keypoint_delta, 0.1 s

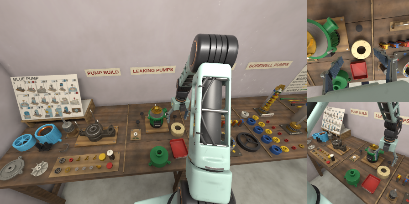R 159 650 555, 0 100 0, 97 0 24, 111. Base. Camera 779, 0 66 75, 100 0 0

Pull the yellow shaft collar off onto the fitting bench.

R473455512541500499459500497 B500500500
